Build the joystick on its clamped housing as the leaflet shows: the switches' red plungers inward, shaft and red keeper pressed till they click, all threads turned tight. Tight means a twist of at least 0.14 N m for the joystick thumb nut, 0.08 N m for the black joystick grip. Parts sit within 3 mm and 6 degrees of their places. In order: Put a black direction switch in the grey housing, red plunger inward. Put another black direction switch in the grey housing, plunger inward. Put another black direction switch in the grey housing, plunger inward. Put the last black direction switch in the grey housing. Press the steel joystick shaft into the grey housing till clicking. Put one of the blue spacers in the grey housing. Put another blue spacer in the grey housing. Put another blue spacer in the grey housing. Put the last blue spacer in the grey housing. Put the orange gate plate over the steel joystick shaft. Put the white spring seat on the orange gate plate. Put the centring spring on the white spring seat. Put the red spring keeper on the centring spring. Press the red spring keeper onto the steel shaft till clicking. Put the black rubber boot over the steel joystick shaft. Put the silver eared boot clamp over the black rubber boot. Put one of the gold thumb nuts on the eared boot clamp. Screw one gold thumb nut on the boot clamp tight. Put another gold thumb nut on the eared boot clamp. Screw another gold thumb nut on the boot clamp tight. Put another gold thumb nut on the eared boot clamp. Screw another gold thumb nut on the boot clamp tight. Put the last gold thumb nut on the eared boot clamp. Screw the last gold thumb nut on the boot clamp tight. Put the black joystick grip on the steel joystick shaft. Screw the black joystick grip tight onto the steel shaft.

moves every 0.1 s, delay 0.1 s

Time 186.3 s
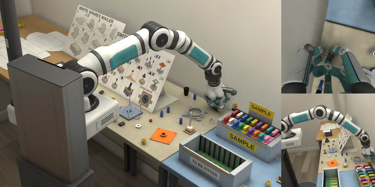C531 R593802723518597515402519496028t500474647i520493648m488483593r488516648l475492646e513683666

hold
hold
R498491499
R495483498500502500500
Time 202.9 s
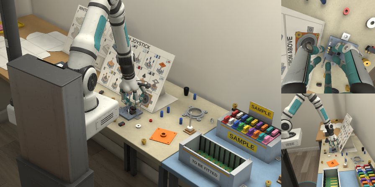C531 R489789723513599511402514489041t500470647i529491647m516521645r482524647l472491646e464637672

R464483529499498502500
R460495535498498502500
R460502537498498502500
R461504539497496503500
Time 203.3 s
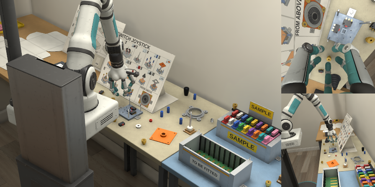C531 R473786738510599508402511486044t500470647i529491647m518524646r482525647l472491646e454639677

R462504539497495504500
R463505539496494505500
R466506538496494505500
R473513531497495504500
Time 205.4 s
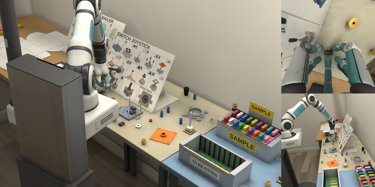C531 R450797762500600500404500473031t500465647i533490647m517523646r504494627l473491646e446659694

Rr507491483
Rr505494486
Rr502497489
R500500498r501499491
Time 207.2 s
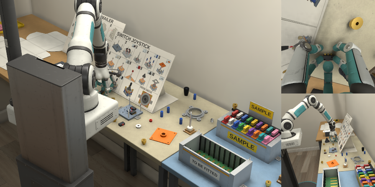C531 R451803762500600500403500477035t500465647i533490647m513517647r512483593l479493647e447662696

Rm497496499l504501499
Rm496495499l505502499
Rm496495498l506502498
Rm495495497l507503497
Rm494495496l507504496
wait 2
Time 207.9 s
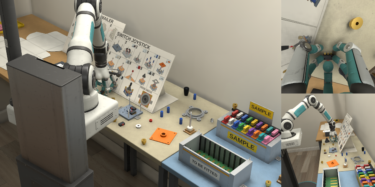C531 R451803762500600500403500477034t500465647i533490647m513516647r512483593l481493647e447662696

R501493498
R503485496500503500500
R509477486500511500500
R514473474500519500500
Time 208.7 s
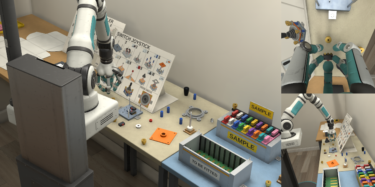C531 R460789745500600501402500521034t500465647i533490647m513516647r512483593l481493647e451647685

R521489459499537500500
R521491462499539500500
R520493465500541500500
R519495468500543500500
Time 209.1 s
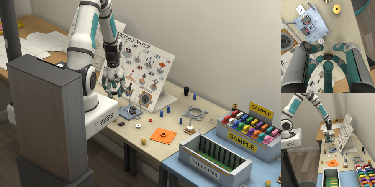C531 R470785726500600501435499576034t500465647i533490647m513516647r512483593l481493647e456636673

R518497471500544500500
R517500474500543500500
R516504475499540500500
R514509477499535500500
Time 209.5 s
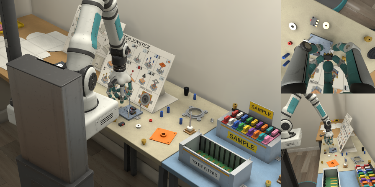C531 R477785716500600501487499599034t500465647i533490647m513516647r512483593l481493647e459633668

R509516483500524500500
R504521488500512500500
R501519494500504500500
R501513497500501500500
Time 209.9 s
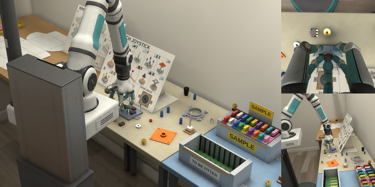C531 R480793710500600500518500598034t500465647i533490647m513516647r512483593l481493647e464637672

R500506499
R500501499
hold
hold
R501503500
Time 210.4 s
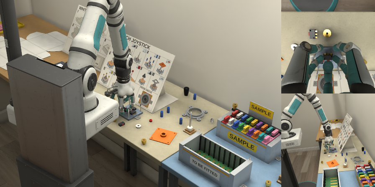C531 R480795710500600500518500598034t500465647i533490647m513516647r512483593l481493647e465638673

R502506500
R501505500
hold
R500501499
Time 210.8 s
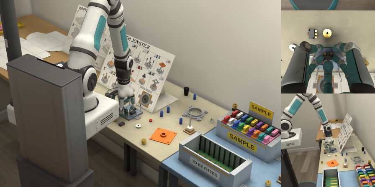C531 R481797710500600500518500598034t500465647i533490647m513516647r512483593l481493647e466640674

R500503499
R501504499
R501504499
R500503498
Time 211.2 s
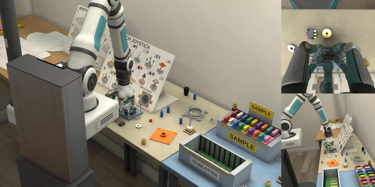C531 R481799710500600500518500598034t500465647i533490647m513516647r512483593l481493647e466641676

R500502498
hold
hold
R500499499
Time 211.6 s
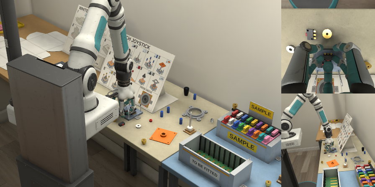C531 R481800710500600500518500598034t500465647i533490647m513516647r512483593l481493647e467642676

hold
Rm505506500l493498500
Rm506508499l491497499
Rl491497499
Rm503505500l494498500
Rm500501501l498500501
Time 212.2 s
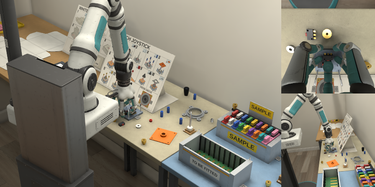C531 R481800710500600500518500598040t500465647i533490647m518523646r512483593l473490646e466642676

Rl501501501
Rm499499500
hold
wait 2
R500493499
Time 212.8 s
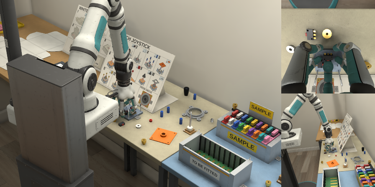C531 R481800710500600500518500598040t500465647i533490647m517523647r512483593l473491647e466642676

R500484499501502500500
R501470499500508500500
R501461497500515500500
R496465484500526500500
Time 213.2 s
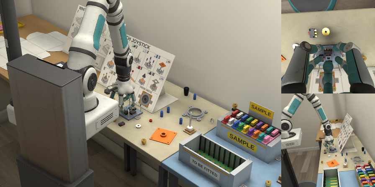C531 R481788710500600500530500595040t500465647i533490647m517523647r512483593l473491647e463634668

R492476471500537500500
R493489470500544500500
R496499476500548501500
R498505482500549501500
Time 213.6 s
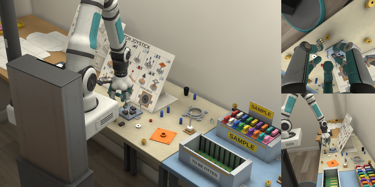C531 R478782699500600501581500559040t500465647i533490647m517523647r512483593l473491647e460627659

R499506486500549500500
R500508488500548500500
R500512489500545500500
R500520491500535500500
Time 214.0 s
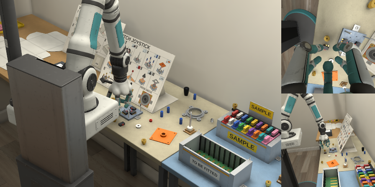C531 R477786694500600500600500490040t500465647i533490647m517523647r512483593l473491647e462629660

R500527494500523500500
R500524497500512500500
R500517498
R500508498
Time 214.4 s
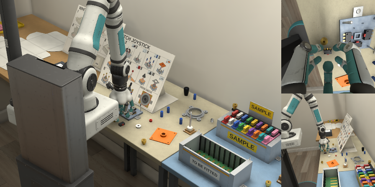C531 R477797692500600500595500468040t500465647i533490647m517523647r512483593l473491647e466635669

hold
hold
Rt500487500
Rt500474500
hold
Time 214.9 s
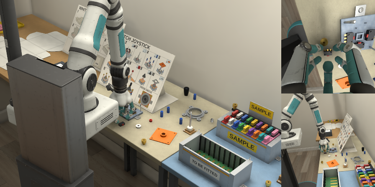C531 R477797692500600500595500469044t500458647i533490647m517523647r512483593l473491647e466636669

hold
hold
hold
Rt500499500
hold
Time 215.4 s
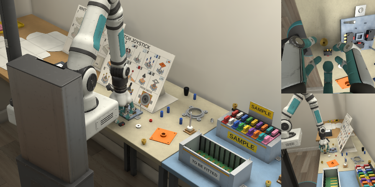C531 R477797692500600500595500469057t500439647i533490647m517523647r512483593l473491647e466636669

hold
R499504499501497501500
R498509500501495501500
R499512500500496500500
R500512499
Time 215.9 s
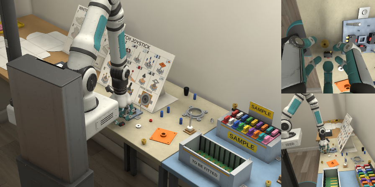C531 R477801692500600500596500474057t500439647i533490647m517523647r512483593l473491647e468639672

R500507499
hold
hold
Rm495494500l508503500
hold
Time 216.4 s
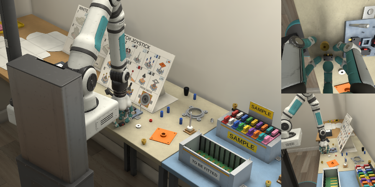C531 R477803692500600500597500474057t500439647i533490647m517523647r512483593l473491647e468640674

hold
hold
Rm498497500l502501499
Rm496496499l503501498
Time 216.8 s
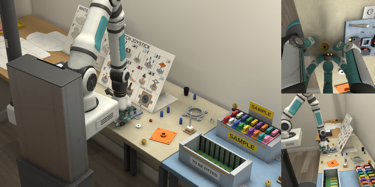C531 R477803692500600500597500474053t500439647i533490647m513518647r512483593l480493647e468640674

Rm495495498l504502498
Rm494494497l505503497
Rm494494496
Rl506504497
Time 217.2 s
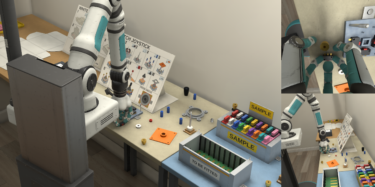C531 R477803692500600500597500474052t500439647i533490647m512516647r512483593l480493647e468640674

hold
hold
R501493498
R501485498
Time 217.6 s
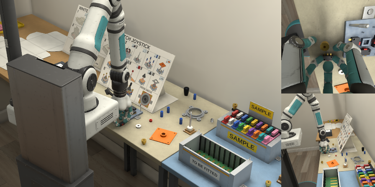C531 R477802692500600500597500474051t500439647i533490647m512516647r512483593l479493647e468640673

R500472500
R499463503500499500500
R499465517500497500500
R500473533500496500500
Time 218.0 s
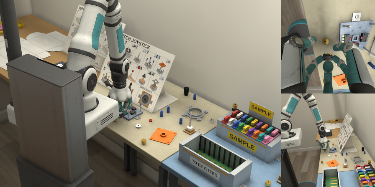C531 R477788696500600501597500476051t500439647i533490647m512516647r512483593l479493647e462630663

R503483544500496500500
R506492546500497500500
R507503541500498500500
R507512534500499500500
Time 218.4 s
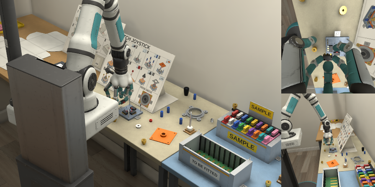C531 R479785715500600500598500481051t500439647i533490647m512516647r512483593l479493647e461633668

R506519521
R504522508501499500500
R502518501
R501512499
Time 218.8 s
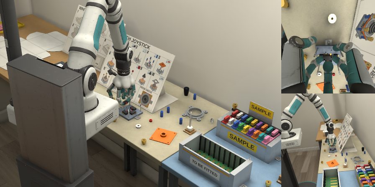C531 R481794721500600500598500482051t500439647i533490647m512516647r512483593l479493647e464641676

R500506499
hold
hold
hold
R501502499500501500500
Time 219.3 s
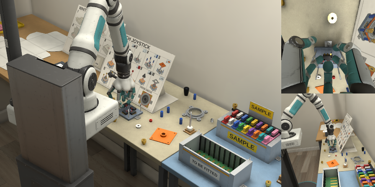C531 R480795721500600500598500482051t500439647i533490647m512516647r512483593l479493647e464642677

R502505499500502501500
R501504499500502501500
R501501499
R500502499
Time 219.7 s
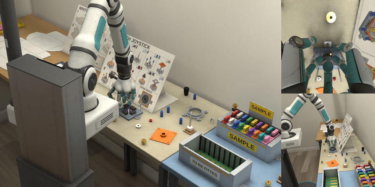C531 R481797722499600500598501479051t500439647i533490647m512516647r512483593l479493647e465643678

R500504499
R500504499
R500503499
R500503498
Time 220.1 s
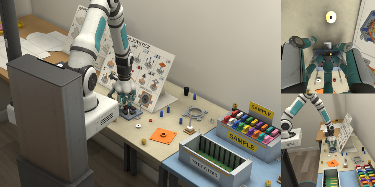C531 R481799722499600500598501479051t500439647i533490647m512516647r512483593l479493647e465645679

hold
R500500499
R500500499
hold
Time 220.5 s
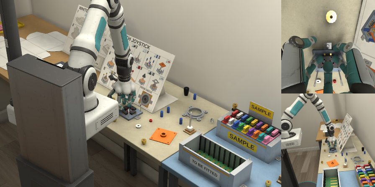C531 R481800722499600500598501479051t500439647i533490647m512516647r512483593l479493647e465645680

hold
Rm506508500l493498500
Rm505507499l491497499
Rm505507499
Rm504506500l494498500
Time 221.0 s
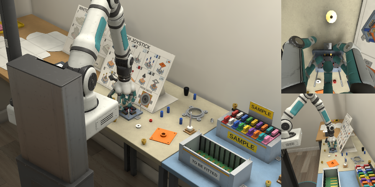C531 R481800722499600500598501479056t500439647i533490647m516521646r512483593l474491646e465645680

Rm501502501l499500501
Rl501501501
Rl502501500
Rm499499500
hold
